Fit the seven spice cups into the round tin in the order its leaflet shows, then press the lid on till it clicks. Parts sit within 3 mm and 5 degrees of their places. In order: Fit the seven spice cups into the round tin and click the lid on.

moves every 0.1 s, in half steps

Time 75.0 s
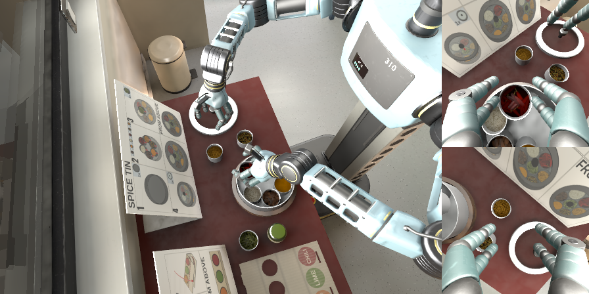C564 R480690369486597480419500559060t519462631i519538631m481539631r481462631e518653449 L506696329445578531550500587052t519535631i519466631m481465631r481535631e594637264

L502532504
L501546502
L499558498e489516505
L498560496e486522508
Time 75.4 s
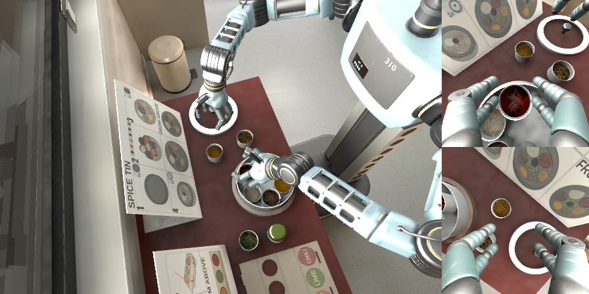C564 R480690370486597480419500559060t519462631i519538631m481539631r481462631e518653449 L506702329445578531550500587054t519535631i519465631m481465631r481535631e593640265

L498550496e488520508
L498536496e490516507
L501520497
hold
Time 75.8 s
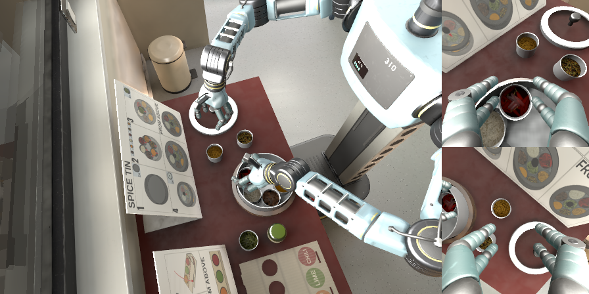C564 R480690369486597480419500559060t519462631i519538631m481539631r481462631e518653449 L505709328445578531550500587054t519535631i519465631m481465631r481535631e592642265

hold
L503500501m500505500
Lr500495500
hold
Lt500503500i500496500m500501500r500499500
Lm500501499r500499500
Lt500503500m500500499r500500499
hold
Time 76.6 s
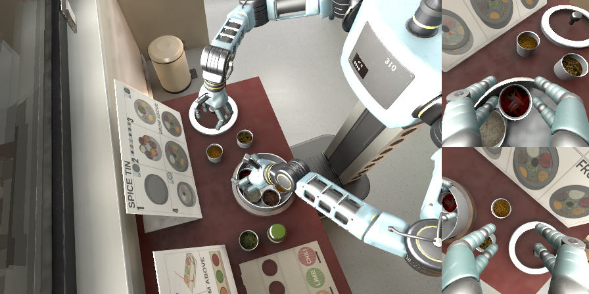C564 R480690370486597480419500559060t519462631i519538631m481539631r481462631e518653449 L505710328445578531550500587059t519537631i519462631m481464631r481535631e592642265

Lm500499500r500501500
hold
Lm500499500r500501500
Lm500498500r500502500
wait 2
Rt500496500i500504500m500504500r500495501 L504488500
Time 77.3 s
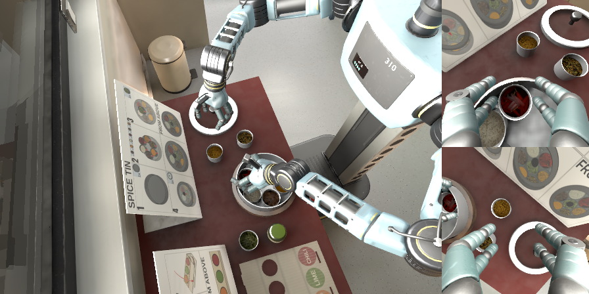C564 R480690370486597480419500559060t519462631i519538631m481539631r481462631e518653449 L505710328445578531550500587060t519538631i519462631m481462631r481538631e592642265

R504500500 L506474499
R514498496 L506454495
R529500491502500499500r500498500 L505442487499498498500
R558510482504500498500 L502446466499492498500
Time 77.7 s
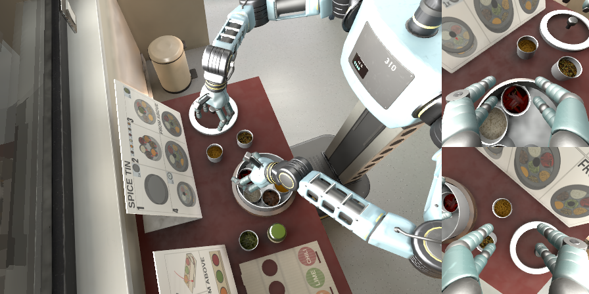C564 R482690369486597480419500559068t519458631i519542631m481542631r481458631e518653449 L506704327445578531549500587060t519538631i519462631m481462631r481538631e593640264

R585524474505498496500 L498460437498484496500
R606546467506498495500 L495478399498474495500
R609560463506498495500 L494490366497464493500
R591560469 L495496344496458491500
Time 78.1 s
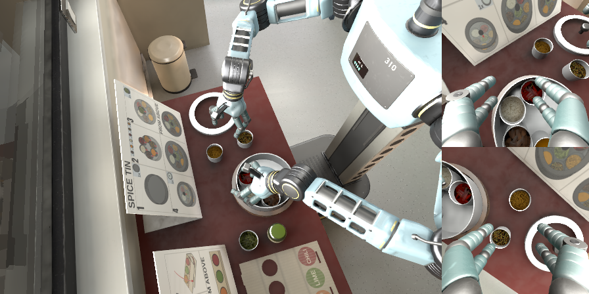C564 R496696364488598483419500558068t519458631i519542631m481542631r481457631e519657447 L505699314444579524539500592060t519538631i519462631m481462631r481538631e599638262

R567546478e504520485 L497500334496456491500e540492486
R539528489501500497500e504518489 L497500341498458490500e533490489
L499500358498464490500
R507504501 L501502392497472493500
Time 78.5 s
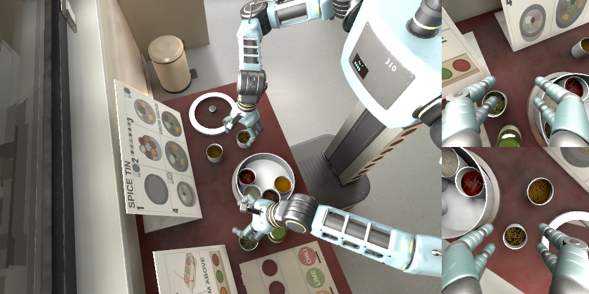C564 R504702361489598484419500558068t519458631i519542631m481542631r481457631e519660445 L504699288445583510517499599061t519538631i519462631m481462631r481538631e606636260

L501504425498480495500
L501504460
L501502482
hold
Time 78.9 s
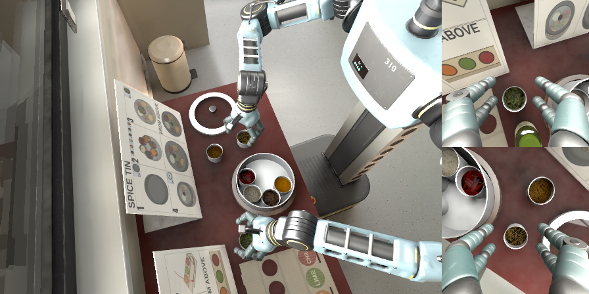C564 R505702361489598484419500558068t519458631i519542631m481542631r481457631e519660445 L504700278446584505508500600061t519538631i519462631m481462631r481538631e607637259

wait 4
R502500504 L502498504
hold
R500500504
L502498504
hold
hold
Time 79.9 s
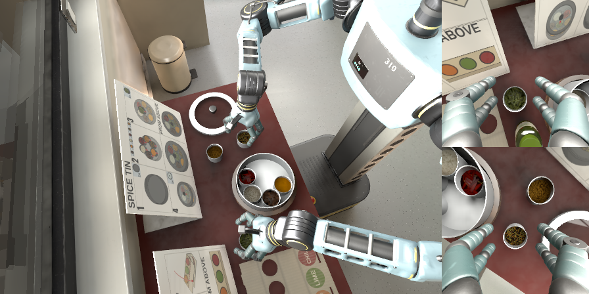C564 R504702361489598484419500558068t519458631i519542631m481542631r481457631e520660445 L504700278446584504508500600061t519538631i519462631m481462631r481538631e607637259

R503510503
R503522503501498502500
R503546503
R501562502
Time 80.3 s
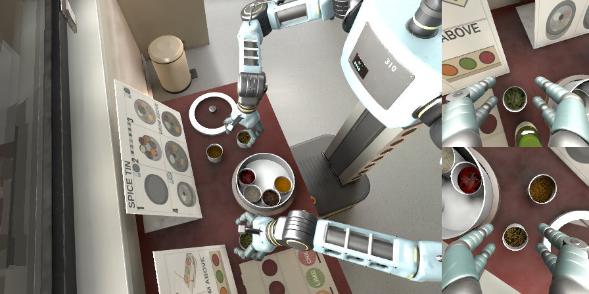C564 R505705361489598485418500558068t519458631i519542631m481542631r481457631e520661445 L504700278446584505508500600061t519538631i519462631m481462631r481538631e607637259

R501562502
R501550502
R501528502
hold
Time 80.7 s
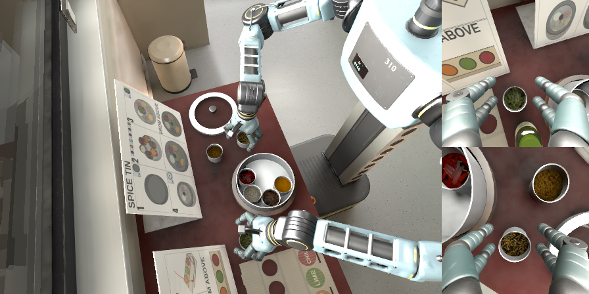C564 R504714361489598485418500558068t519458631i519542631m481542631r481457631e521664446 L503700278446584505508500600061t519538631i519462631m481462631r481538631e607637259

R503504503
hold
hold
hold
Rt500505500i500495500m500496500r500505500
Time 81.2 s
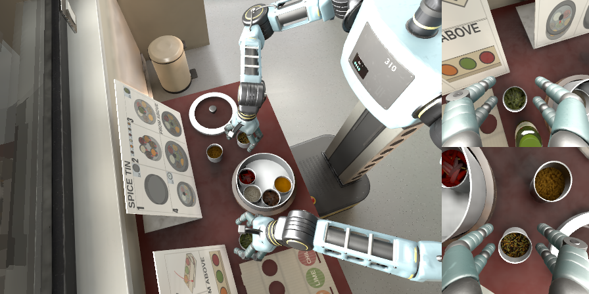C564 R505715361489598485418500557068t519458631i519542631m481542631r481457631e521665446 L504700278446584505508500600061t519538631i519462631m481462631r481538631e607637259

R500498500499500498500
Rt500505500i500495500m500496500
Rt500505500i500495500m500496500r500505500
Rt500504500i500495500m500495500r500505500
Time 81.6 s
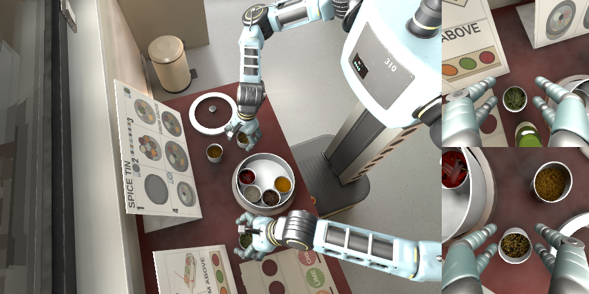C564 R504714361489598484418500557057t519463631i519537631m481539631r481462631e521665446 L504700278446584505508500600061t519538631i519462631m481462631r481538631e607637259

Rr500505500
Rt500502500i500496500
R501498502t500507498i500489498m500489498r500511498
R501486502t500512497i500482496m500481496r500519496
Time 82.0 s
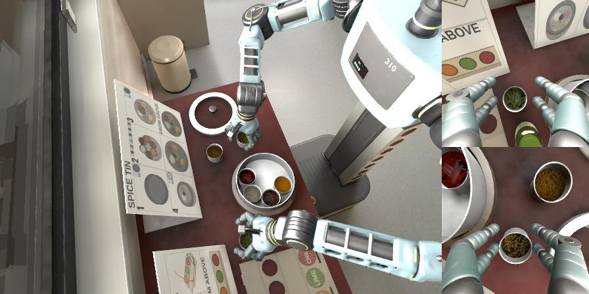C564 R504714361489598484418500557048t519468631i519531631m481536631r481465631e521665446 L504700278446584505508500600061t519538631i519462631m481462631r481538631e607637259

R503468501t500499500i500502500m500497500r500502500
R505438498m500498500
R512414488
R529404467m500496500r500503500
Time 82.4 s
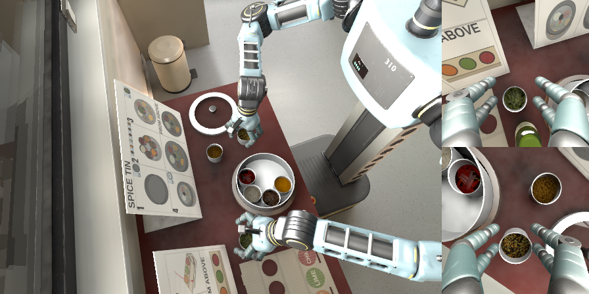C564 R505707361489598484418500558047t519468631i519531631m481536631r481464631e520662445 L503700278446584504508500600061t519538631i519462631m481462631r481538631e607637259

R549410440
R573434409r500504499
R590458389m500495499r500505499
R595482382
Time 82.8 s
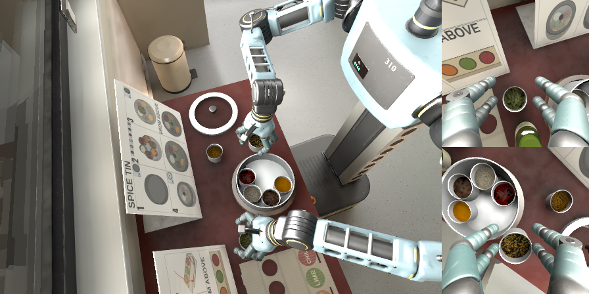C564 R514695348489598485418500558050t519467631i519533631m481535631r481465631e518658431 L504700278446584504508500600061t519538631i519462631m481462631r481538631e607637259

R592496389
R573510414498502501500m500494499r500506499
R550518442
R528516470
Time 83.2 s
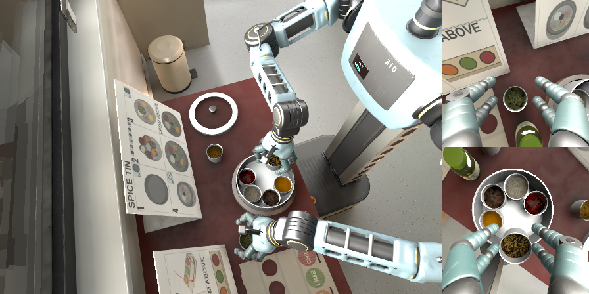C564 R527696331489598485419500558050t519467631i519533631m481535631r481465631e522657415 L504700278446584505508500600061t519538631i519462631m481462631r481538631e606637259

Rm500494499r500507499
Rm500493499
R503500501
hold
Rm500492499r500508499
Rr500508499
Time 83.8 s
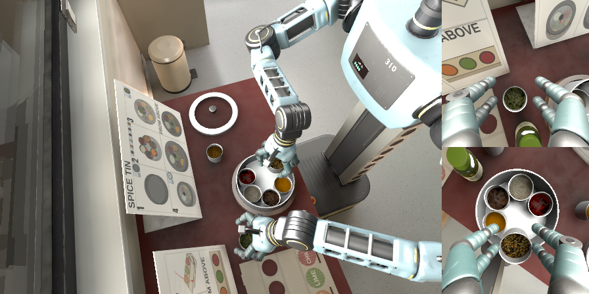C564 R528697330489598484419500558050t519467631i519533631m481535631r481465631e522657413 L504700278446584505508500600061t519538631i519462631m481462631r481538631e607637259

R502502504t500498500i500502500m500494500r500506500e504508498
R502508504
R502522504
R503540503
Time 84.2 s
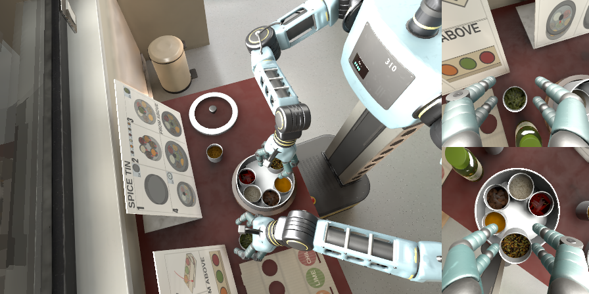C564 R528698330489598484419500558053t519465631i519534631m481535631r481465631e523659413 L504700278446584505508500600061t519538631i519462631m481462631r481538631e606636259

R503554503
R507562501
R509556500
R510544502
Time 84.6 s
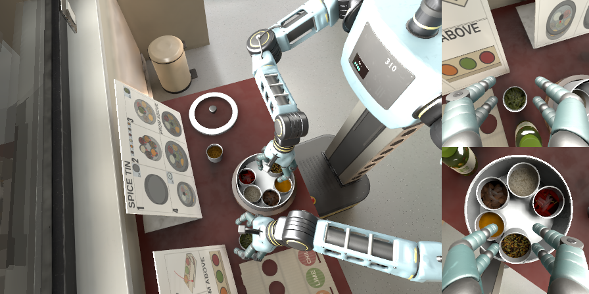C564 R529706330489598484419500558053t519465631i519535631m481535631r481465631e524662414 L504700278446584505508500600061t519538631i519462631m481462631r481538631e606636259

R508528503
Rm500494499
hold
hold
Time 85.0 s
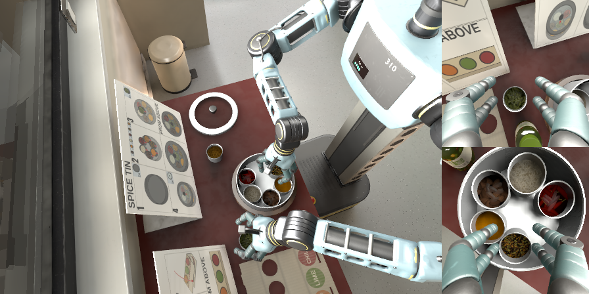C564 R530711330489598484419500558053t519465631i519535631m481535631r481465631e525664414 L504700278446584505508500600061t519538631i519462631m481462631r481538631e606636259

hold
Rt500496500i500504500m500498499r500502499
Rm500499499
Rt500497500r500501499
Rm500499500r500501500
R501498502m500499500r500500501
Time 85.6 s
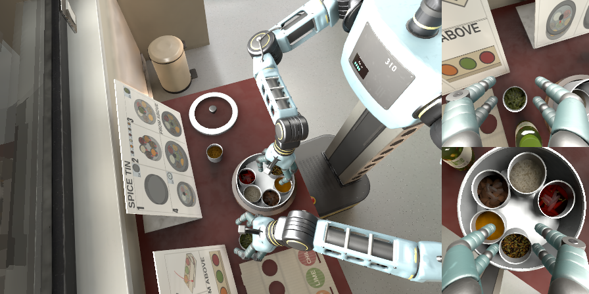C564 R530711330489598484419500558060t519462631i519538631m481536631r481464631e525664415 L504700278446584505508500600061t519538631i519462631m481462631r481538631e606636259

Rm500500501
Rr500499500
Rm500501500
R502494504501500502500m500501500r500498500
R502482504m500502500
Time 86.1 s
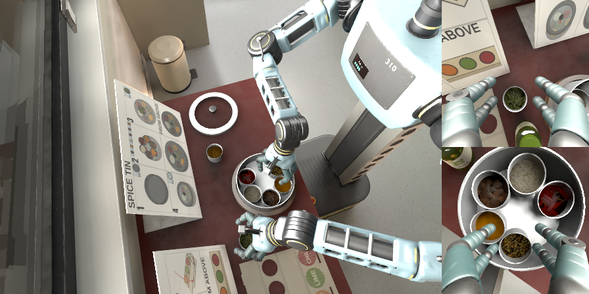C564 R530711330489598484419500558061t519462631i519538631m481537631r481463631e525664414 L504700278446584505508500600061t519538631i519462631m481462631r481538631e606636259

R502466505
R504446505r500499500
R496442506500496500500
R482452508502492499500
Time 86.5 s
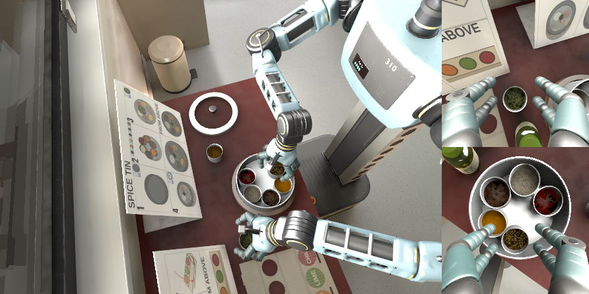C564 R529703331488598484418500557061t519462631i519538631m481538631r481462631e524661414 L504700278446584505508500600061t519538631i519462631m481462631r481538631e606636259

R457470516502482499500
R426484525502470499500
R396494537504458498500e482488543
R370498547504448498500
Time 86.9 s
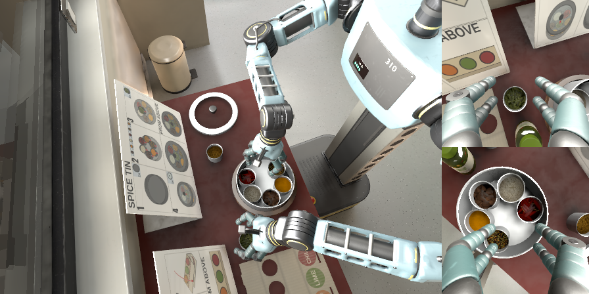C564 R517701334492598484410499543061t519462631i519538631m481538631r481462631e521658418 L504700278446584505508500600061t519538631i519462631m481462631r481538631e606637259

R355498553504440498500
R349498558504436498500
R355498558504438500500
R367498555503442501500
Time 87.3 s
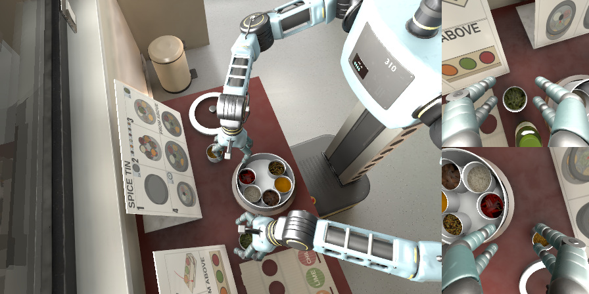C564 R494701343499599485401500510061t519462631i519538631m481538631r481462631e519654424 L504700278446584504508500600061t519538631i519462631m481462631r481538631e607637259

R391500546503454501500
R421504534501466502500
R453506522501478502500
R476504511
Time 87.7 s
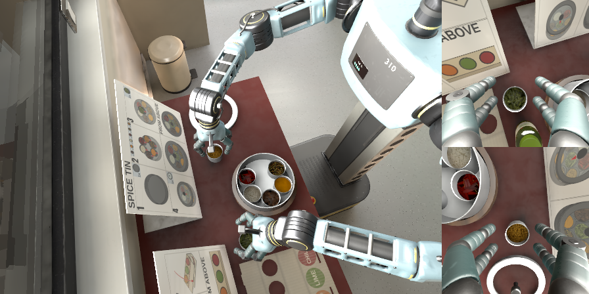C564 R481702348502599486400501491061t519462631i519538631m481538631r481462631e518651423 L503700278446584504508500600061t519538631i519462631m481462631r481538631e607637259

hold
R499500503
hold
hold
R503510503t500496500i500504500m500504500r500496500
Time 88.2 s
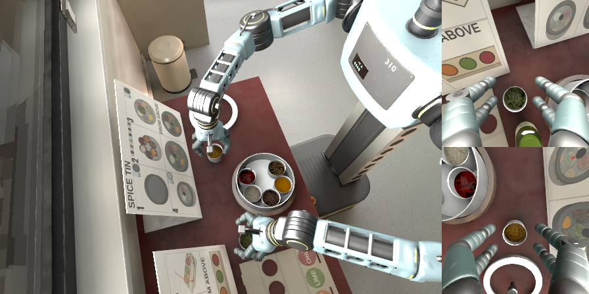C564 R480702348501599486401500490061t519462631i519538631m481538631r481462631e518651422 L504700278446584505508500600061t519538631i519462631m481462631r481538631e607637259

R503524503
R503548503
R502564504
R502564504
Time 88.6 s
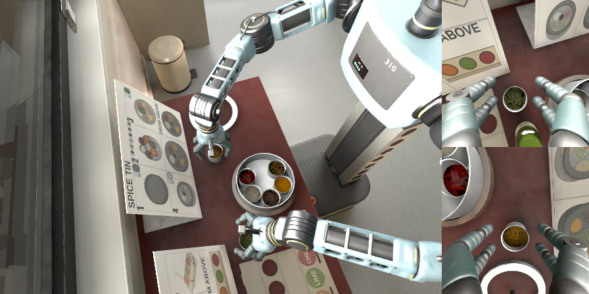C564 R480708348501599487401500490068t519458631i519542631m481542631r481458631e519654422 L504700278446584505508500600061t519538631i519462631m481462631r481538631e607637259

R502550504
R503530503
R503514503499502503500
hold
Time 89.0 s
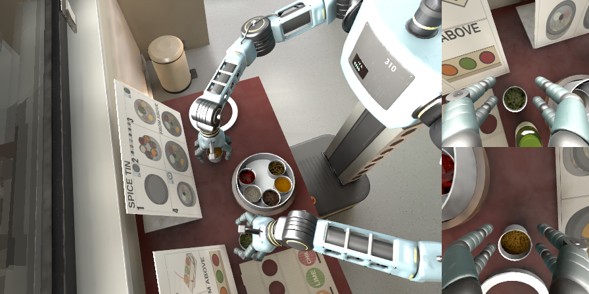C564 R480715348501599486400500490068t519458631i519542631m481542631r481458631e520656422 L504700278446584505508500600061t519538631i519462631m481462631r481538631e607637259

hold
R502500504500500500500
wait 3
Rt500512500i500488500m500489500r500511500
R503496501499500498500
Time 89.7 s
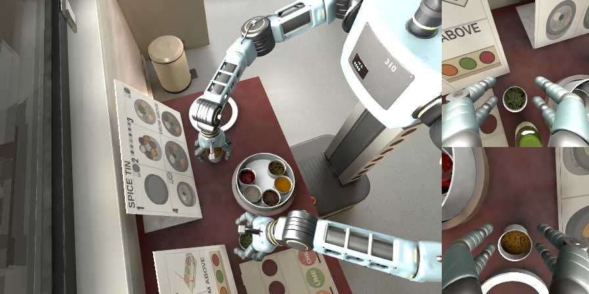C564 R480715348501599486400499490068t519458631i519542631m481542631r481458631e520657422 L504700278446584505508500600061t519538631i519462631m481462631r481538631e607637259

Rt500511500i500489500m500489500r500511500
Rt500507499i500488498m500488498r500511498
R501498502t500514496i500476493m500473493r500527493
Rt500521493i500466487m500462486r500538486
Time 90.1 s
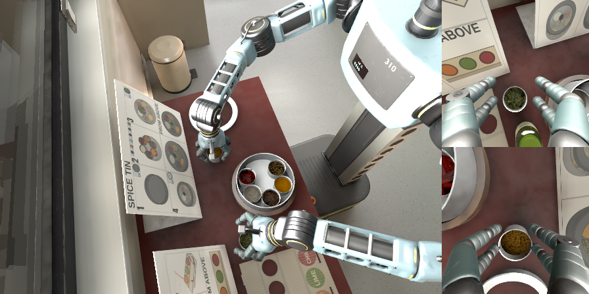C564 R481715348502599486400500490040t519471631i519528630m481534631r481466631e520657422 L504700278446584505508500600061t519538631i519462631m481462631r481538631e607637259

Rt500497501i500506502m500496500r500505500
Ri500516505m500495500
Ri500524507r500506500
R502496504i500512502m500493499
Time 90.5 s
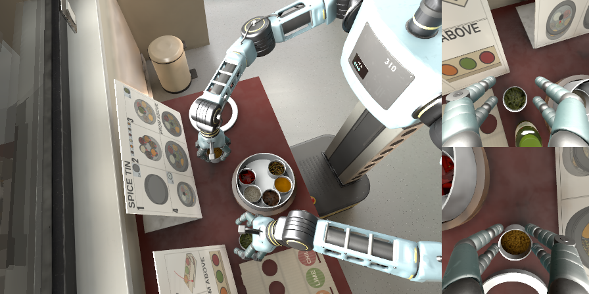C564 R480715348502599486400500490033t519474630i519523630m481534632r481465632e520656422 L504700278446584505508500600061t519538631i519462631m481462631r481538631e607637259

R502482504i500504500m500492499r500509499
R503464503m500491499r500509499
R509434500m500490499r500510499
R520412495500498500500m500489498r500511498
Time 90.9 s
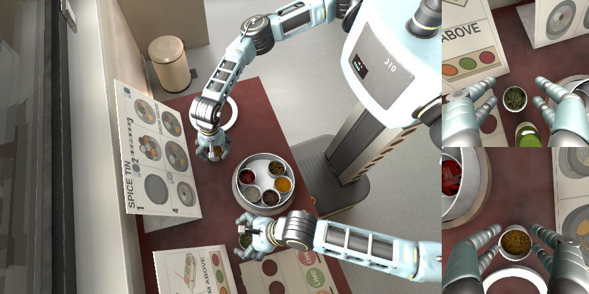C564 R481710348501599486400500490043t519471631i519530631m481534632r481466632e519655422 L503700278446584505508500600061t519538631i519462631m481462631r481538631e607637259

R549404486498494501500m500488498r500512498
R581412476497488499500r500513498
R618436464497484499500m500487498r500513498e499496498
R644460454497480497500m500486498r500514497e505510487
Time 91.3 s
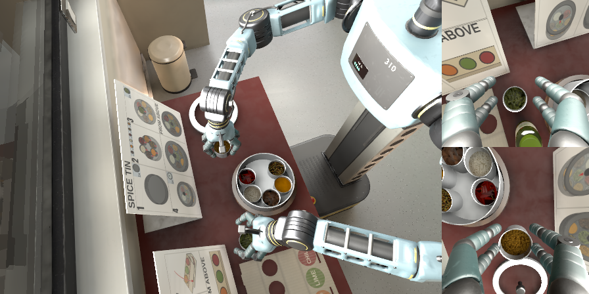C564 R491696344501599485401499486043t519471631i519530631m481534631r481466632e518651424 L504700278446584505508500600061t519538631i519462631m481462631r481538631e607637259

R651482451497480497500m500485498r500515497
R641496453497480497500r500516497
R611510464m500484497r500516497
R580518477499490498500m500483497r500517497
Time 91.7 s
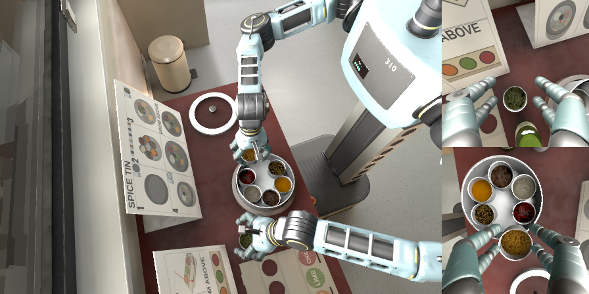C564 R513695336504599484403499476043t519471631i519530631m481534632r481467631e519653421 L504700278446584505508500600061t519538631i519462631m481462631r481538631e607637259

R545516488499494498500m500482496
R523510496m500481496r500518496
Rm500480496r500519496
Rm500480496
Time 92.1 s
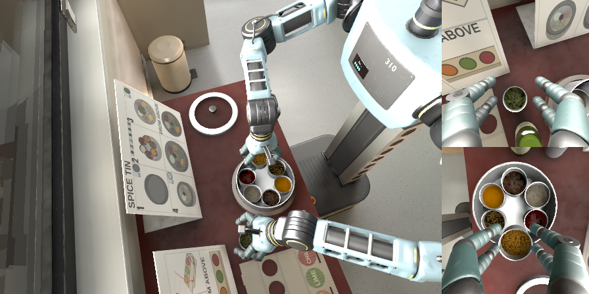C564 R518697335505599484404500473043t519471631i519530631m481534631r481467631e520655419 L503700278446584505508500600061t519538631i519462631m481462631r481538631e606637259

Rm500479495r500520495
Rm500478495r500521495
R502500504497500499500t500494500i500505500m500483496r500516496
R502502505495500498500m500484496r500515496
R502506505493500499500
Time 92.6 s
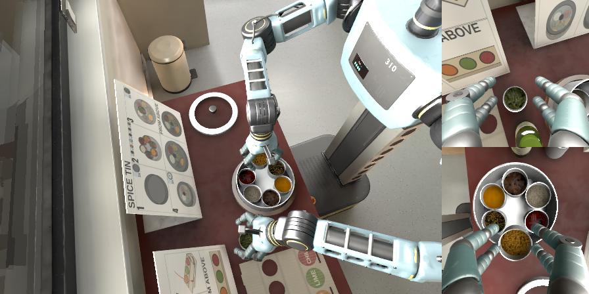C564 R519697335505598482404500473051t519466631i519533631m481533631r481466631e520655420 L504700278446584505508500600061t519538631i519462631m481462631r481538631e607637259

R502508505
R502512504m500485497r500515497
R502514504
R501514502
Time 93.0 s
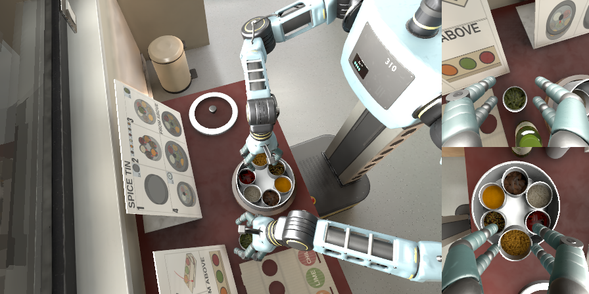C564 R519700335505598481404500473053t519465631i519534631m481533631r481466631e520656421 L504700278446584505508500600061t519538631i519462631m481462631r481538631e607637259

R501514502m500486497
R501514502
R502514504r500514497
R502514504r500514498
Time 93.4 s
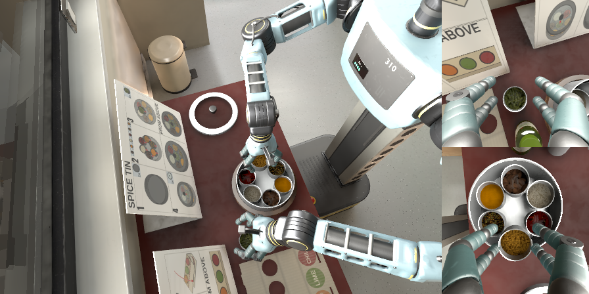C564 R519702335505598480404500473053t519465631i519534631m481533631r481466631e520657422 L504700278446584505508500600061t519538631i519462631m481462631r481538631e607637259

R502514504
R502514504m500487498
R502514504
R501514502r500514498
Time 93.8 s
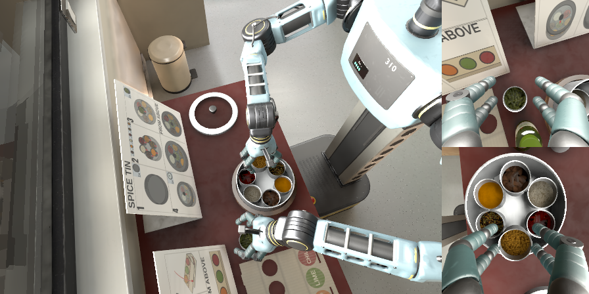C564 R519705335505598481404500473053t519465631i519534631m481533631r481466631e520658422 L504700278446584505508500600061t519538631i519462631m481462631r481538631e607637259

R501514502
R503514501m500488498r500513498
R502514504
R502514504
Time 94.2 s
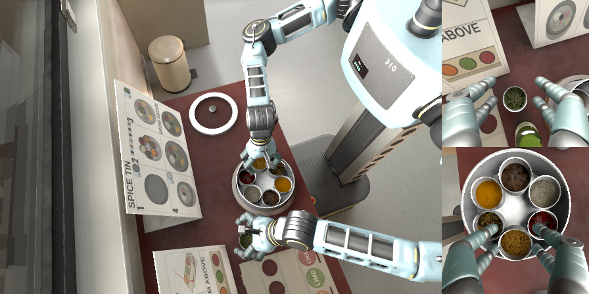C564 R519707335505598481404500473053t519465631i519534631m481534631r481466631e521659422 L504700278446584505508500600061t519538631i519462631m481462631r481538631e607637259

R502514504
R501512502m500489498
R501512502
R501514502r500512498
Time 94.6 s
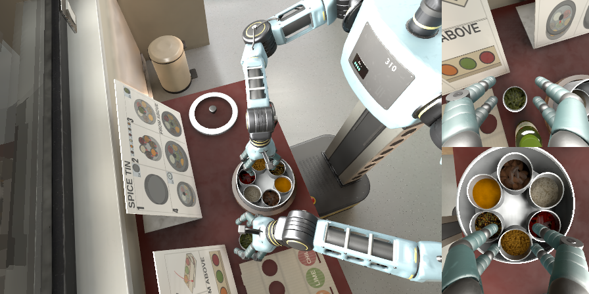C564 R519709335505598480404500473053t519465631i519534631m481534631r481466631e521660422 L504700278446584505508500600061t519538631i519462631m481462631r481538631e607637259

R502514504m500489499r500512499
R502510504
hold
Rm500489499r500511499
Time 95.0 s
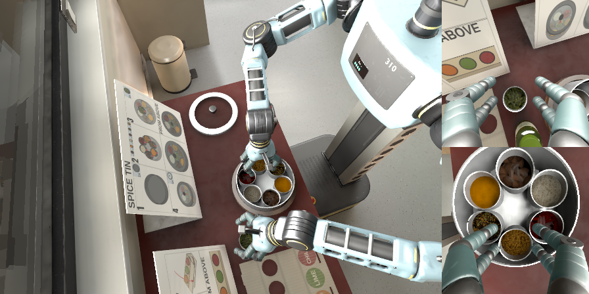C564 R519711335505598481404500473053t519465631i519534631m481534631r481467631e521661422 L504700278446584505508500600061t519538631i519462631m481462631r481538631e607637259

hold
hold
Rt500496500i500504500m500494499r500506499 L502510504500498500500t500504500i500496500m500496500r500504500
Rr500505499 L503522503
Rt500497500m500495499 L503546501r500504500
